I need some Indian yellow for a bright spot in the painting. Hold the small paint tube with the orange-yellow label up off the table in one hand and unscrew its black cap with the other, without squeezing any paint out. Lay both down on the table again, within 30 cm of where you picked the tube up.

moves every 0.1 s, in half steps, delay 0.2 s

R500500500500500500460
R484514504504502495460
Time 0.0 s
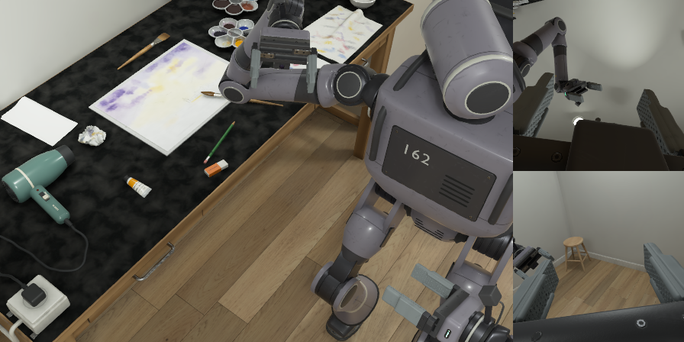C549 R519682461495507400400493505094e496742535 L569728388428506569434463435094e655773378

R462534509512508487460
R439554517520514477500
R423568521527520466500
R416574523530526463476
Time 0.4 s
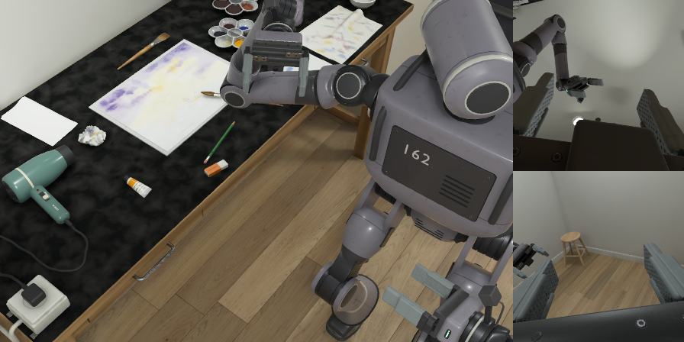C549 R513687462492514401400500508086e497745534 L569728388428506569434463435094e655773378

R420572524532530464500
R424568523530532463500
R427566522530536463500
R430564523529538465500e512478543
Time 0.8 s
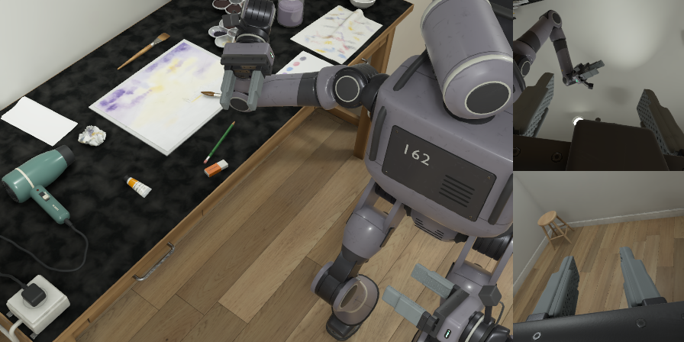C549 R497701467482535408406520527046e500750536 L569728388428506569434463435094e655773378

R434560524526540468500e513472546
R435558522526542470500e507474531
R435558522525544472500
R437558523524546476500
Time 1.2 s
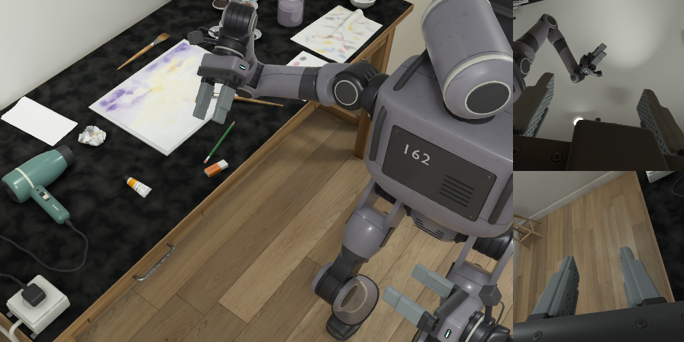C549 R480716472470562428429536560046e502747544 L569728388428506569434463435094e655773378

R439558523523548478500
R440558526523550480500
R438556525522550484500
R439556523521552485500
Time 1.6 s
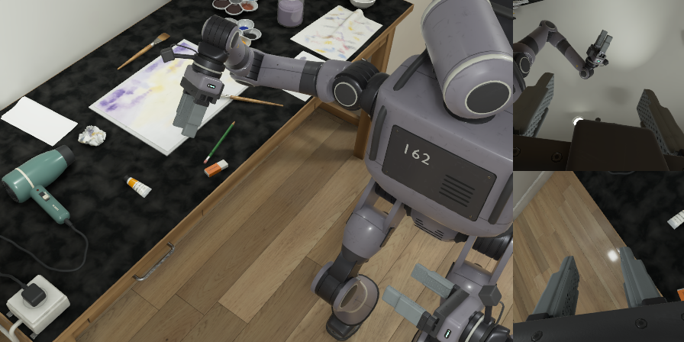C549 R466729477462580453462533587046e502741548 L569728388428506569434463435094e655773378

R439558523520552489500
R438560525519552493500
R436560525518554495500
R434564524519554499500
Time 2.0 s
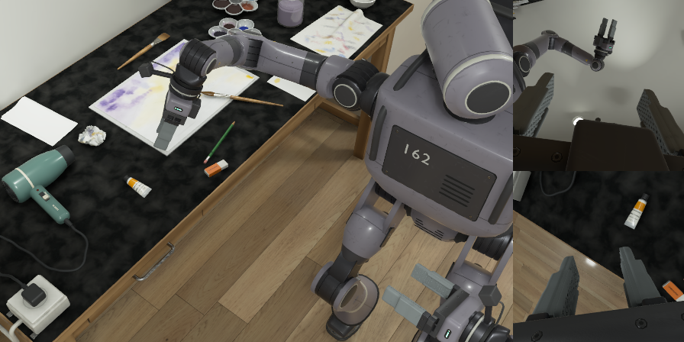C549 R452743483458589483502520598046e502729550 L569728388428506569434463435094e655773378

R434568524518552501500
R434576520518550503500
R437580517515544506500
R453574511511532505500
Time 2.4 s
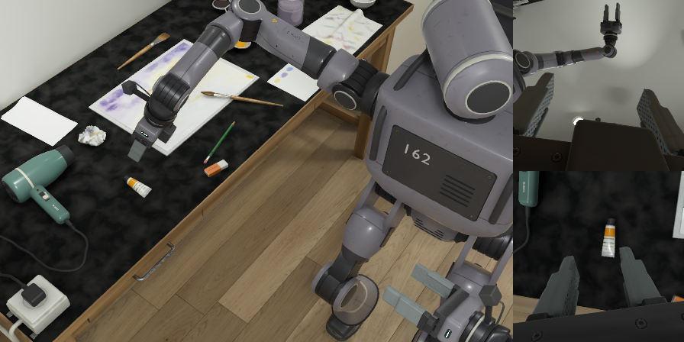C549 R440756489458590511537506592046e500703545 L569728388428506569434463435094e655773378

R471562506505518504500
R485540500
hold
R500502500500500500500
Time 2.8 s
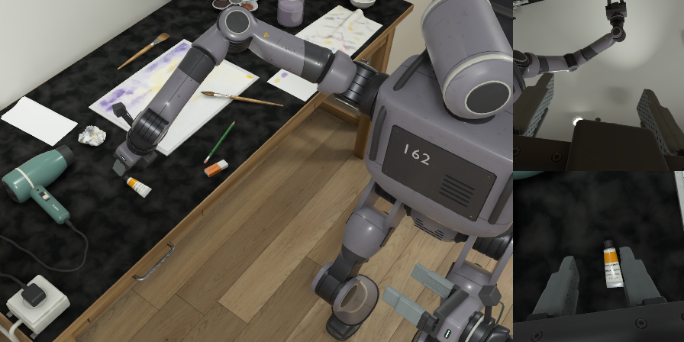C549 R429772493460587530560499580046e495698527 L569728388428506569434463434094e655773378

hold
R500502500500500500496
R501512504
R504532514
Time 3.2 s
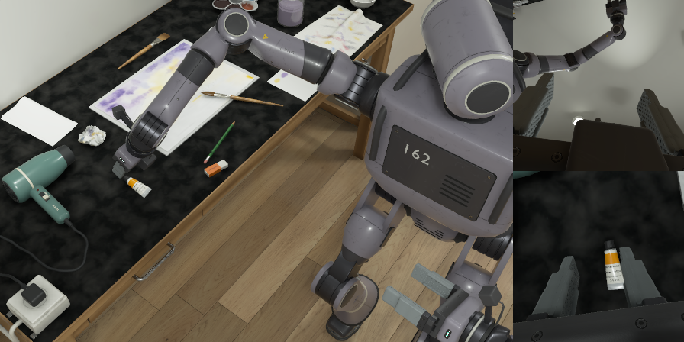C549 R428773493460587530560500580046e494698526 L569728388428506569434463435094e655773378

R505550518
R504562516498500499496
R502562509
R501554504500500500496
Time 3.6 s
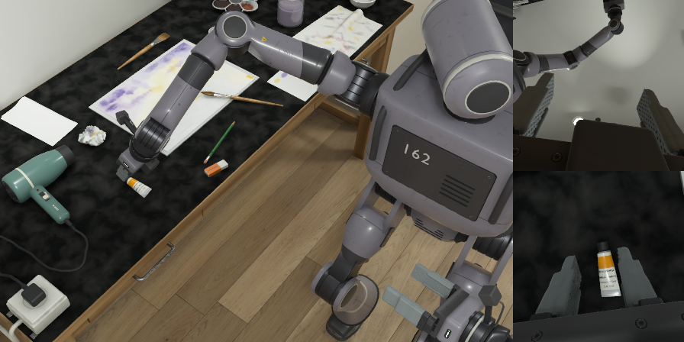C549 R429781496460587530560500580038e494700527 L569728388428506569434463435094e655773378

R500542500
R500530500500500500497
R500518500
hold
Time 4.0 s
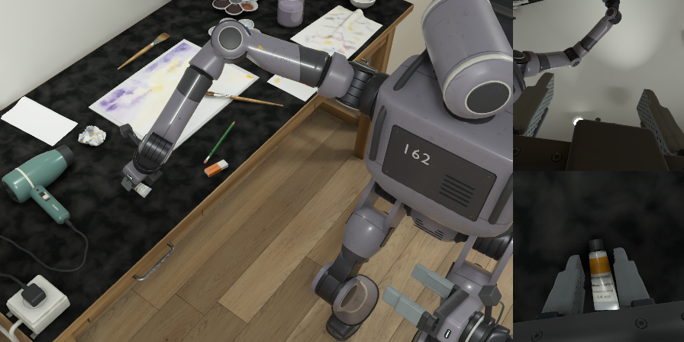C549 R429792497460587530560500580031e492704524 L569728388428506569434463435094e655773378

hold
R501502498498500499496
hold
R501502498500500500496
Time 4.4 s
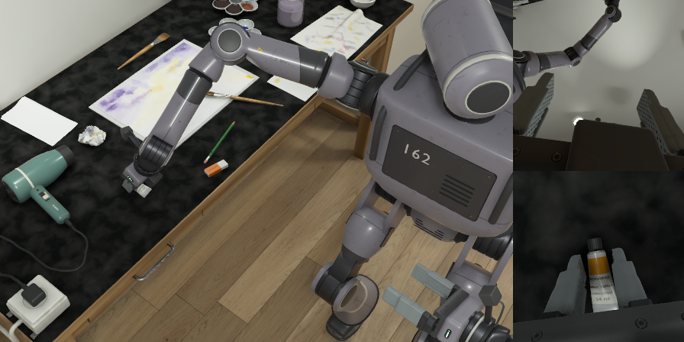C549 R429794497461587530560500580028e492705523 L569728388428506569434463435094e655773378

hold
R498502499500500500496
hold
hold
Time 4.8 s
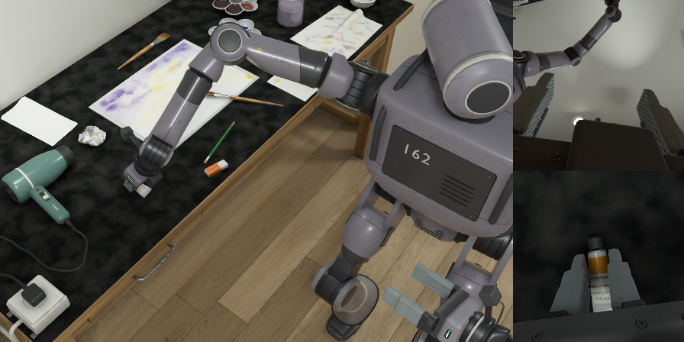C549 R430794497461587530560500580023e492705523 L569728388428506569434463435094e655773378

R500502500
R500502500498500499496
hold
hold
R505480497500500500500 L489504507498502501460
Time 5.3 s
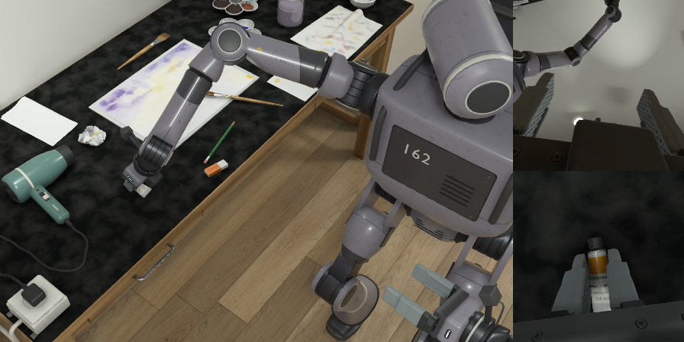C549 R429794497461587530560500580022e492705524 L569728388428506569434463435094e655773378

R512456493501496498500e509488526 L479510515493502504460
R532442483500478485500 L473512521488502507460
R550442471500456473500 L469514526485504508500
R561450464499444468500 L462518528482506511500
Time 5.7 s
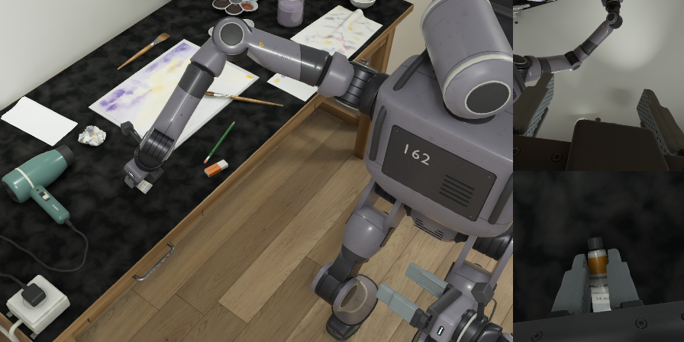C549 R432787496461588528558499582022e493703526 L566730390429507570434459437094e653773378

R565462463497440468500 L457520531480508513461
R563472463494438471500 L456522535475510513500
R563478463492438472500 L456522537472510517500
R561482464490436476500 L454524536471510519500
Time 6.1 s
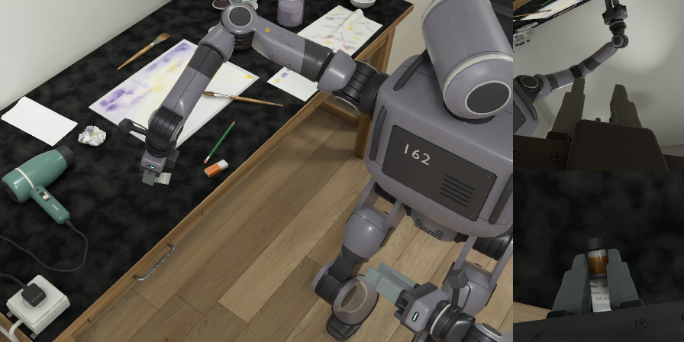C549 R445777487474596512517492598022e496702537 L557734396432512572435445447031e647774380

R559484463487436480500 L454524536471512519500
R558486465485436481500 L456524537471514519500
R558486465482436482500 L458524537471514521500
R558488465481436488500 L457524539471514521500
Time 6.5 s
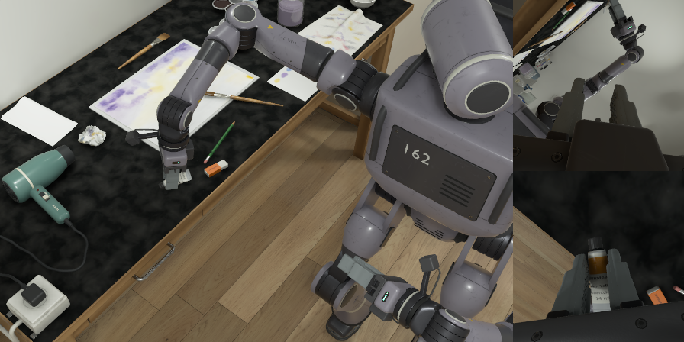C549 R458773479489599495469502595022e499707544 L547739405436519575440427467031e639772381

R556488467478436491500 L457524539471516521500
R556488467475436493500 L457522539471516521500e457490517
R556488465473436494500 L459524540473516521500
R558488465470438497500 L461524540475518522500
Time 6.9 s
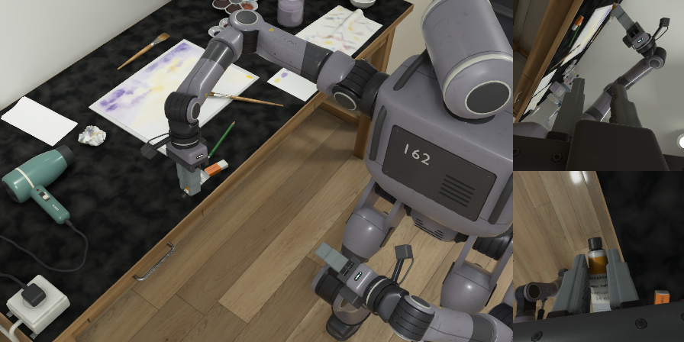C549 R471770471505597477429519568022e500714548 L538744413442526577451413492031e630770384

R558488465466440500500 L461524540475518520500
R558490465466442502500 L460524542476516518500
R561490464463444506500 L463524541478514518500
R564490461460444507500e506524508 L466522538483514516500
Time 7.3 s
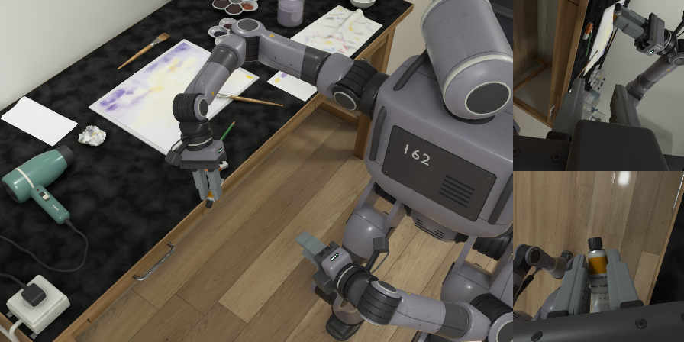C549 R484768464521590461408531522022e501722551 L529750423448533579465407515031e621767388

R566488459458446508500e506516508 L470522537486512512500
R571488459457450512500e504516501 L476518532488510511500
R571488457457454512500e502514501 L481514528489508509500
R563490463463462512500e499504498 L485512523492506506500
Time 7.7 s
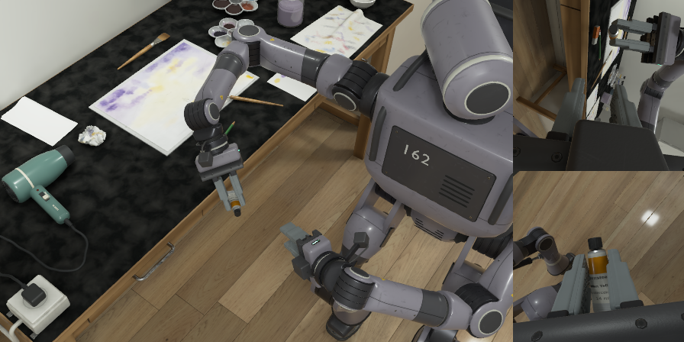C549 R498765455535577447407525474022e502727552 L521755431452537579478407530031e614764392

R548494471472474508500 L488510519494504505500
R527498485484486504500 L493506510
R508498494
L500500500
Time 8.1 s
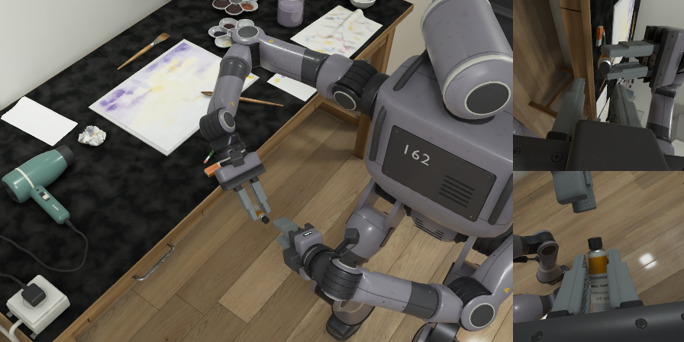C549 R511763448544566440415509448022e502728552 L518757436453539579484408536031e611763395

hold
L499500502499500502500
L488504511494506515500
L479506521486512527500
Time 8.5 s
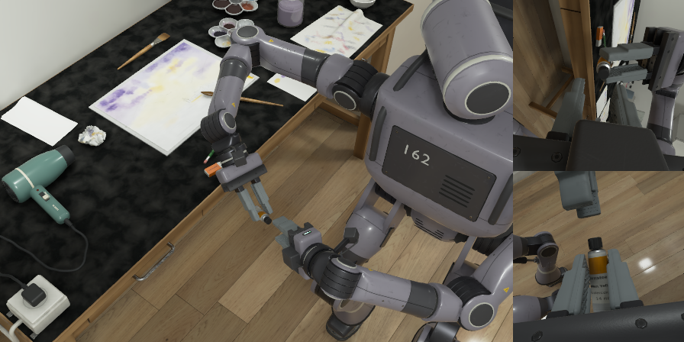C549 R512763447545565439416507446022e502727551 L518757436453539579484408536031e611763395

L477506527486512527500
L480508525489510522500e488488505
L484508518494506513500
L490506512
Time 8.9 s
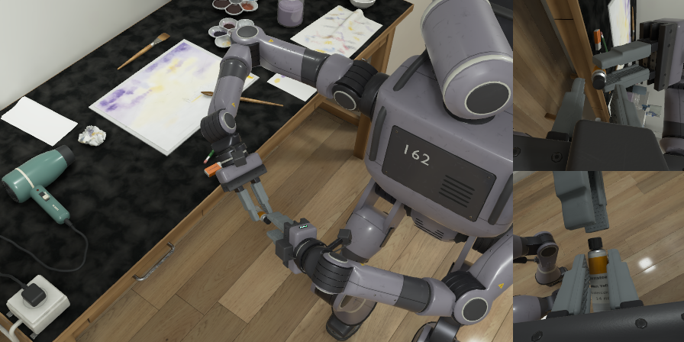C549 R512763447545565439416507446022e502727551 L514758441453538580503410544031e609762397

L495504509
L498502506500500500469
hold
L500500500
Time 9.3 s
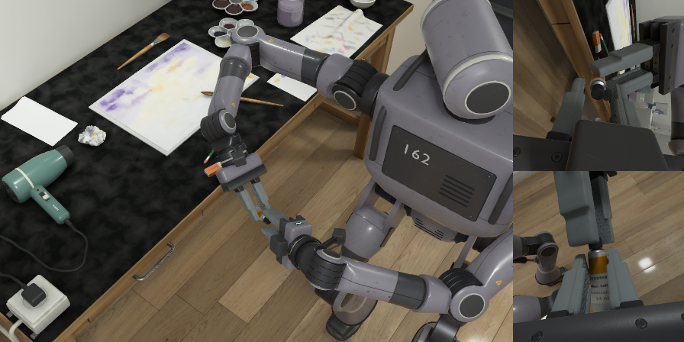C549 R512763447545565439416507446022e502727551 L512759443453538580507411546031e607761398

hold
hold
hold
L500500500506492485500
L500500500517486470500
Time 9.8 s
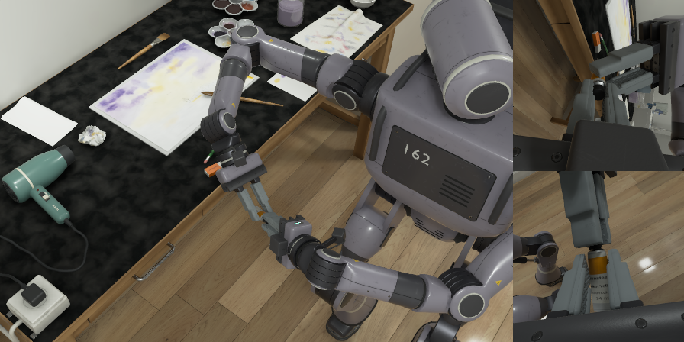C549 R512763447545565439416507446022e502727551 L512759444453537580507411546013e607761398

L501500498526478456500
L501500498534472441500
L501500498542466429500
L500500500547462420500
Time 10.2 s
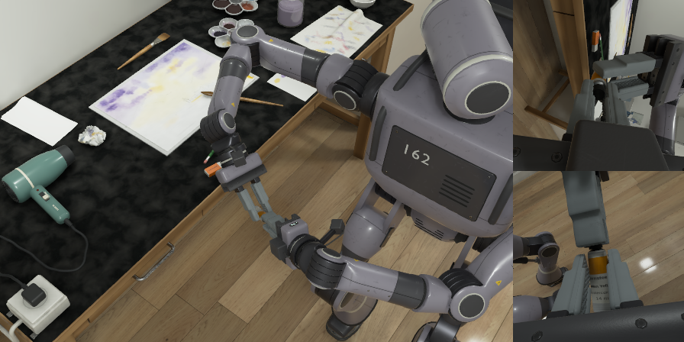C549 R512763447546565439416508446022e502727551 L512759444453538580485408535013e607761398

R500500500499500502500 L500500500549460414500e503492489
L500500500550458415500
L500500500550458415500
L500500500550460415500
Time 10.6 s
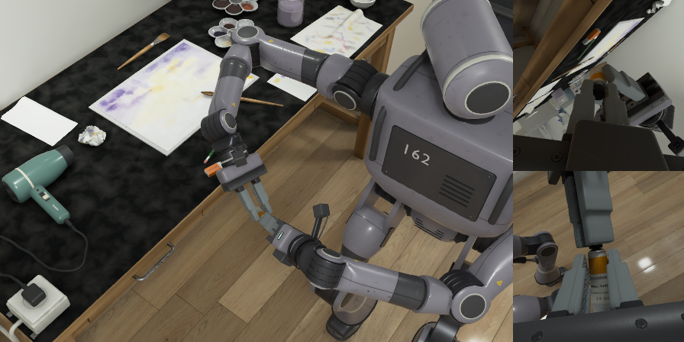C549 R512763447545565439416507446022e502728551 L512759443453538579425435487013e607760397

L500500500550460415500
L502500501550460417500
L502500501548460416500
L502500501550460415500
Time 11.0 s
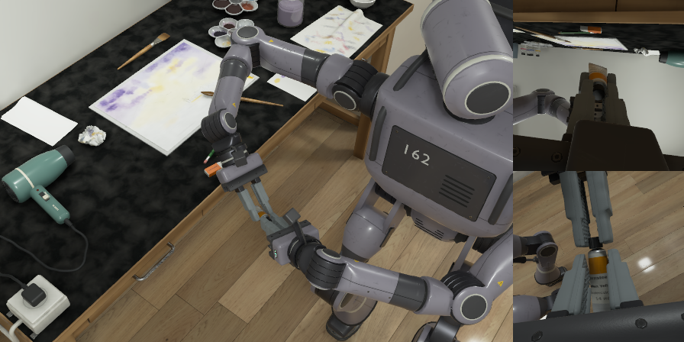C549 R512763447545565439416507446022e502728551 L512759443452538579415502448013e607759396

L502500501550460415500
L502500501550460415500
L502500501550460415500e499502504
L502500501550460415500
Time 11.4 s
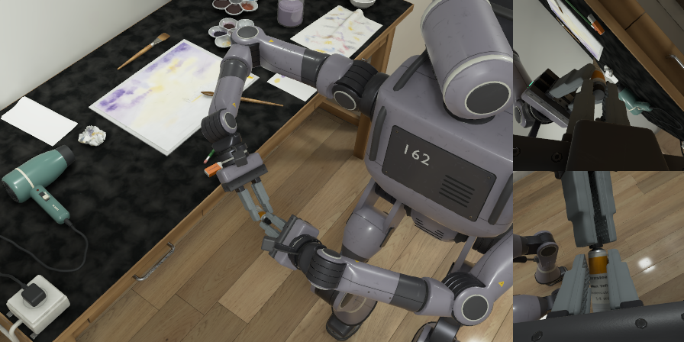C549 R512763447545565439416507446022e502728551 L512759443452538579449561440013e608759395

L501500502550460415500
L501498502550460415500
L501498502550458415500
L502498501550458417500
